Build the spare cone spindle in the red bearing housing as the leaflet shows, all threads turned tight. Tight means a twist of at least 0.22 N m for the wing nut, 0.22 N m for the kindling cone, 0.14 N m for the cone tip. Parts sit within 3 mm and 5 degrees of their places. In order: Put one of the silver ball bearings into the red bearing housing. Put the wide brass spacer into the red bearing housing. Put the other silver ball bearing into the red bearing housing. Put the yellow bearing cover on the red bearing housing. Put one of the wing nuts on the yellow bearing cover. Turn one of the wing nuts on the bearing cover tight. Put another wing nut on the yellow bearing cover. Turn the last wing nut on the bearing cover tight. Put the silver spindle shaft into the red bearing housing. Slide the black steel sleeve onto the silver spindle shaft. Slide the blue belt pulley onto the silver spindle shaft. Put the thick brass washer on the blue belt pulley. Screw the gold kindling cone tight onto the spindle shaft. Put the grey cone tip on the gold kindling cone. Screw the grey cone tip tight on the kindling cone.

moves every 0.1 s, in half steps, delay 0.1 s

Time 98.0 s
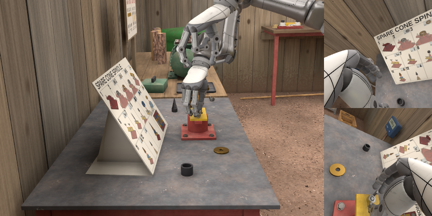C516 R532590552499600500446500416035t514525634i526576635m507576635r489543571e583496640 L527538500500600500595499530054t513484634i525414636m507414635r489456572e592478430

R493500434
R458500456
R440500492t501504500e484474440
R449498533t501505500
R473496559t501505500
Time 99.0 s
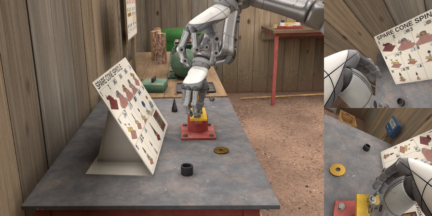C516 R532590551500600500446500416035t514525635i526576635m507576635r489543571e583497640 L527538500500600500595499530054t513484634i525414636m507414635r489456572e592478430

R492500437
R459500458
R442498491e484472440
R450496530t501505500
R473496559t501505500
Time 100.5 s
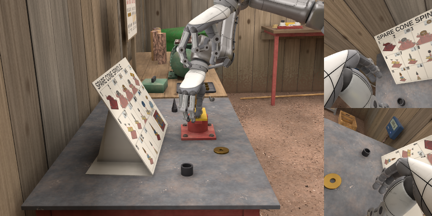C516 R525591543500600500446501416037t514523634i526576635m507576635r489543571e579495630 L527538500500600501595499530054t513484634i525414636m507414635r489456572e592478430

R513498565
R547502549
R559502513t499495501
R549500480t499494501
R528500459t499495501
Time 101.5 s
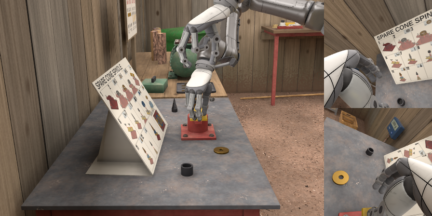C516 R532591546500600500446500416039t514521635i526576635m507576635r489543571e581498637 L527538500500600501595499530054t513484634i525414636m507414635r489456572e592478430

Rt501506499
R500498498t501506499
R499498494t501507499
R494496491t501507499
R492496487t501508499
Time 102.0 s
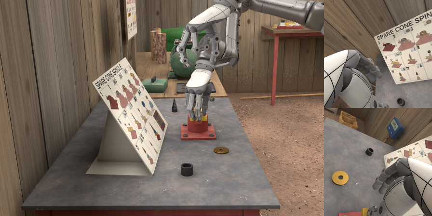C516 R532591546500600500446500416038t514522634i526576635m507576635r489543571e581499637 L527538500500600500595499530054t513484634i525414636m507414635r489456572e592478430

R490498489
R491498495t502509499
R494498499
Rt502509499
hold
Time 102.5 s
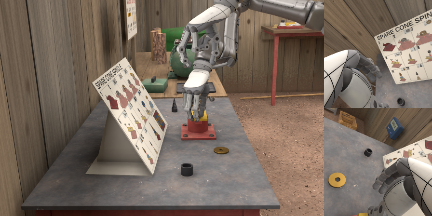C516 R530591544500600500446500416035t514525634i526576635m507576635r489543571e580498634 L527538500500600501595499530054t513484634i525414636m507414635r489456572e592478430

R500498500
Rt501505499
R498498498e498490488
R491498497t501503499
R486498498
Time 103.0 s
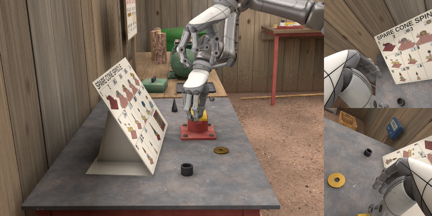C516 R529591544500600500446500416032t515528634i526576635m507576635r489543571e580497634 L527538500500600500595499530054t513484634i525414636m507414635r489456572e592478430

R482498503t500502499
R485498507
R487498508t500502500
R489498510t500502500
Rt500501500
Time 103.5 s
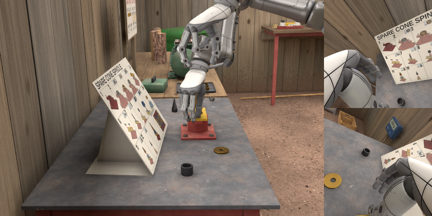C516 R527591544500600500446500416033t515527634i526576635m507576635r489543571e579496631 L527538500500600501595500530054t513484634i525414636m507414635r489456572e592478430

hold
hold
R491498508t500501500
R489498508t500500501
R487498510t500500501
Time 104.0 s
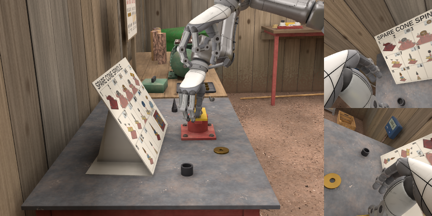C516 R526591544501600500445500417034t515526634i526576635m507576635r489543571e579496631 L527538500500600501595499530054t513484634i525414636m507414635r489456572e592478430

R484498513t500501500
R482500515t500501499
R482500515t500500499
R488502514t499496500
R490500514t499494501
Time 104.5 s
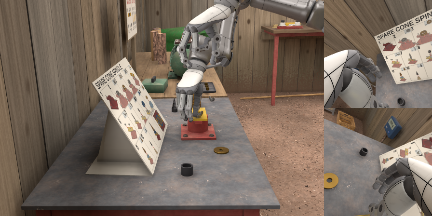C516 R524590545500600500445500417028t516532633i526576635m507576635r489543571e579495629 L527538500500600501595499530054t513484634i525414636m507414635r489456572e592478431

Rt498491501
Rt498490502
Rt498489502
Rt498488502
R505502507t498487502
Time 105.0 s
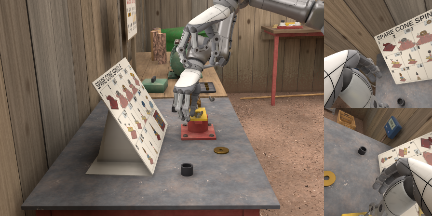C516 R523590545500600500446500416029t515531633i526576635m507576635r489543571e579494629 L527538500500600501595499530054t513484634i525414636m507414635r489456572e592478430

R508502511t498486502
R508502513t497485502
R505502517t497483502
R503502520t497481502
R498502523t496479502
R496502525t496476502
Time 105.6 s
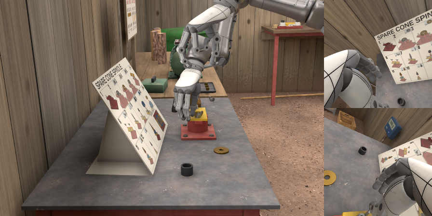C516 R522590546500600500446500416027t516534633i526576635m507576635r489543571e580493630 L527538499500600501595499530054t513484634i525414636m507414635r489456572e592478430

R499502518t496476501
R501500508t500500499
Rt502511499
R502500500500500500500t502514500
hold
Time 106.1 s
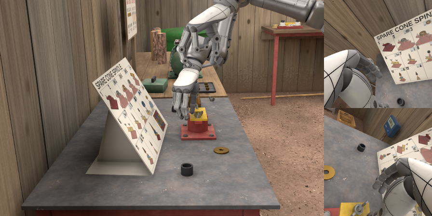C516 R522591549500600500446500416041t513519634i526576635m507576635r489543571e580493630 L527538500500600501595499530054t513484634i525414636m507414635r489456572e592478430

Rt501504500
R507498503
R515498508
R525500514
R525500516
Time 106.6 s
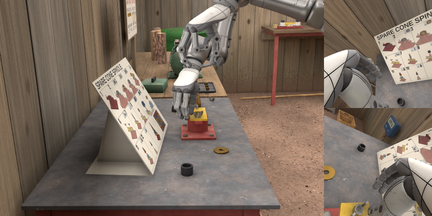C516 R522591550500600500446500416035t514525634i526576635m507576635r489543571e580493631 L527538500500600501595499530054t513484634i525414636m507414635r489456572e592478430

R520500513
R515498508
R513500504
hold
hold
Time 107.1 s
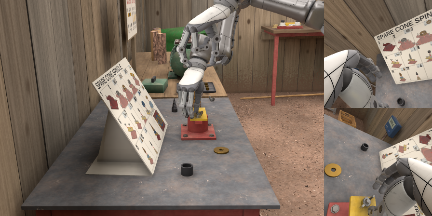C516 R526591552500600500446500416035t514525634i526576635m507576635r489543571e582494637 L527538500500600501595499530054t513484634i525414636m507414635r489456572e592478430

hold
R511498502
R519498503
R522498500
R520498497
R515500493
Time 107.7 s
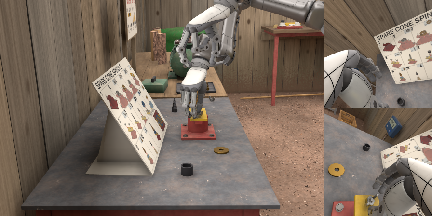C516 R529591553500600500446500416035t514525634i526576635m507576635r489543571e583496639 L527538500500600501595499530054t513484634i525414636m507414635r489456572e592478430

R511500492
hold
Rt500501500
hold
Rt500502500
hold
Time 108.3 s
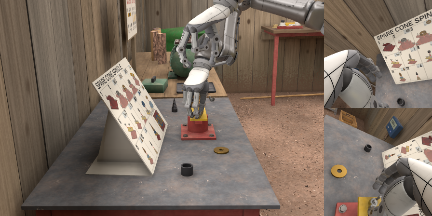C516 R530591552500600500446500416036t514524634i526576635m507576635r489543571e583496640 L527538500500600500595499530054t513484634i525414636m507414635r489456572e592478430

R505500495t500503499
R505500491
R506498485
R509498482t501504499
R513498480t501506499
R517498479t502509499
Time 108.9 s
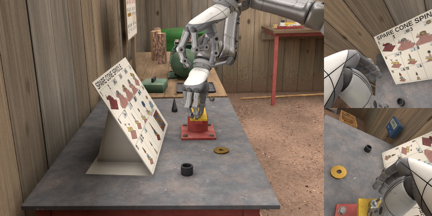C516 R530591551500600501446500416040t514520634i526576635m507576635r489543571e582497639 L527538500501600500595499530054t513484634i525414636m507414635r489456572e592478430

R519498479t502511499
Rt502514499
R517498483t503516499
Rt503517498
Rt503519498
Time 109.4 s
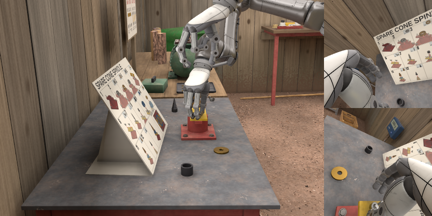C516 R531591550499600501447500415043t513517635i526576635m507576635r489543571e582497638 L526538501501600500595499530054t513484634i525414636m507414635r489456572e592478430

Rt504520497
R514500488t504522497
R509500503t504522496
R503494518t504523496e507488507
R501468520t504521495
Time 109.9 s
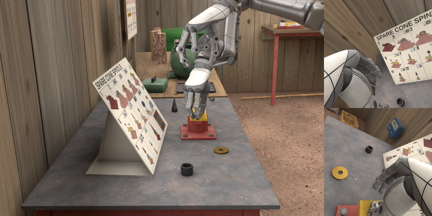C516 R531591551499600501447500415038t514522635i526576635m507576635r489543571e582497639 L527538501500600500595499530054t513484634i525414636m507414635r489456572e592478430

R504444522498504500500
R516446558500508500500t502510497
R528468607500514500500t498491502
R535488638500516500500t497485504e574484591
R536498646500516498500t497485503e579488588
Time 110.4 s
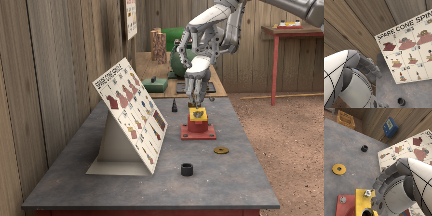C516 R534581567499600500441499419023t517537632i526576635m507576635r489543571e596487653 L527538499500600501595499530054t513484634i525414636m507414635r489456572e592478430

R537500642500514498500e584488579
R537500638500514498500e590504582
R537500638502514500500e596518582
R537500642502516500500e597520571
R537500642502516500500e599514561
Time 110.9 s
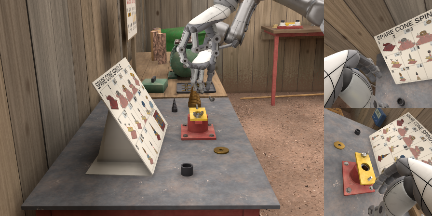C516 R542581599499600499433499426034t515526634i526576635m507576635r489543571e615488672 L527538500500600501595499530054t513484634i525414636m507414635r489456572e592478430

R535500640502514498500e596520553
R535500638502514498500
R535498640502514498500
R537498640502516500500
R537498640502516500500
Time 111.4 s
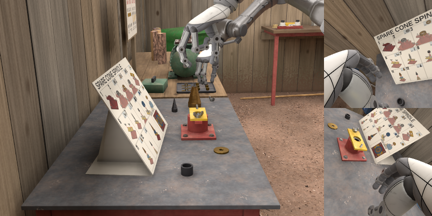C516 R551581638500600499423499437035t514526634i526576635m507576635r489543571e646495687 L527538500500600501595499530054t513484634i525414636m507414635r489456572e592478430

R535500640502516500500
R532508633502514498500
R524538595502510498500
R513570553e478506500
R505574517502502500500e463504498
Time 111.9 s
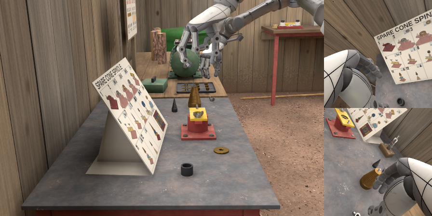C516 R558585668500600499416499446035t514526634i526576635m507576635r489543571e657498690 L527538500500600500595500530054t513484634i525414636m507414635r489456572e592478430

R501556504e467504497
R504530499e477502498
hold
hold
hold
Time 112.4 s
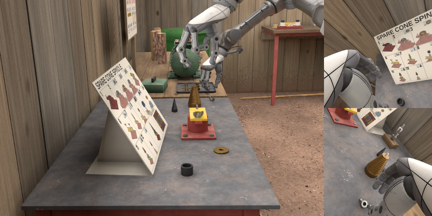C516 R558597670500600500416500446035t514526634i526576635m507576635r489543571e652499689 L527538500500600500595499530054t513484634i525414636m507414635r489456572e592478430

hold
hold
R501496496
R499496494
hold
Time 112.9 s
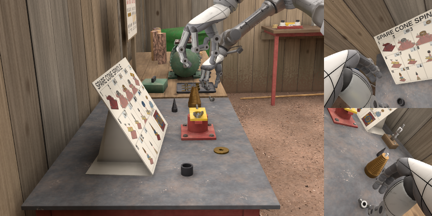C516 R558597670500600500416500446035t514526634i526576635m507576635r489543571e652499689 L527538500500600500595499530054t513484634i525414636m507414635r489456572e592478430

hold
hold
R504516497500502500500t500501500i500499500m500498500
R504534497500504500500t500503500
R504552497t500507499i500496499m500496499r500500498e472518501
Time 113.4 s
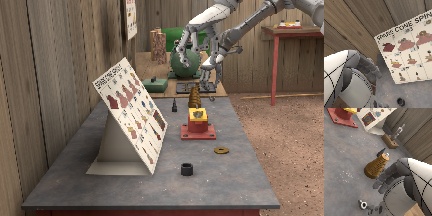C516 R558598670500600500415500447034t514526634i526576635m507576635r489543571e651499689 L527538500500600500595499530054t513484634i525414636m507414635r489456572e592478430

R504556499t500501500i500499500m500499500r500500499e470522501
R504548497t500498500m500501500r500500501
R502532498r500500501
R502516498
hold
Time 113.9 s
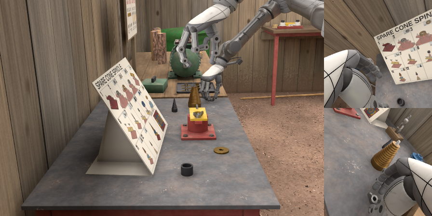C516 R558611670500600500415500448031t515527634i526575635m507575635r489543571e645503689 L527538500500600500595499530054t513484634i525414636m507414635r489456572e592478430

hold
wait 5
Rt500502500i500497500m500497500
Rt501504501i500495500m500495500
hold
Rt501504500i500495500m500495500
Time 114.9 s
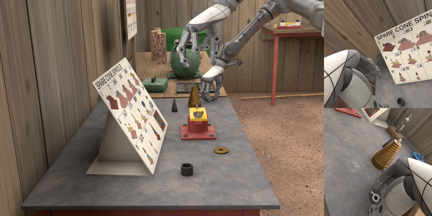C516 R558611670500600500415500448028t515528634i526573635m507572635r489543571e645503689 L527538500500600500595499530054t513484634i525414636m507414635r489456572e592478430

Rt501505500i500495500m500495500
Rt501505500i500495500m500495500
Rt501504500i500495500m500495500
Rt501505500i500495500m500495500
Rt501506500i500495500m500495500
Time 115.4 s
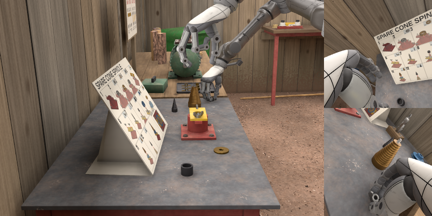C516 R558611670500600500415500448015t516533635i526564636m507564635r489543571e645503689 L527538500500600500595499530054t513484634i525414636m507414635r489456572e592478430

Rt501506500i500494500m500495500
Rt501504498i500498499m500499499
Rt501510497i499497498m500497498r500500499
Rt502515495i498495497m500495497r500500497
Rt502516495i498493498m500494497
